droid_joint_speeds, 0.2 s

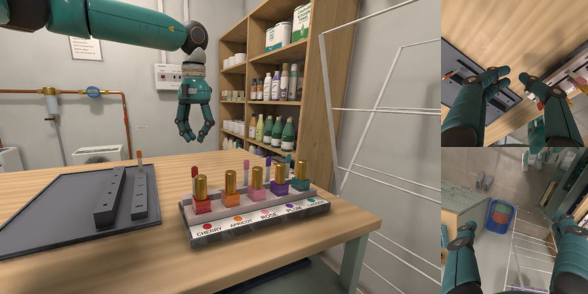R joints 156 -13 116 111 50 98 27, 329 -270 377, 0 0 -100, 0 100 0, 126, tips 0 -75 146, 12 74 147, -12 74 147. L joints 79 86 -70 85 -83 87 -55, 474 467 142, 1 3 -100, 30 -96 -3, 13, tips 0 16 145, 12 -15 146, -12 -14 146. Torso joints 483. Base. Head 45 14. Camera 174 66 239, 68 69 -25, 71 -70 0

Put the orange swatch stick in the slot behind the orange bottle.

[0.00, 0.00, 0.00, 0.00, 0.00, 0.00, 0.00, 0.00, 0.000, 0.000, 0.000, 0.000, 0.000, 0.000, 0.000, 0.000, 0.000, -0.27, 0.50, 0.05, 0.04, 0.19, -0.16, -0.56, 0.89, 0.000, 0.000, 0.000, 0.000, 0.000, 0.000, 0.000, 0.000, 0.000, 0.000, 0.000, 0.000, 0.00, 0.00, 0.00]
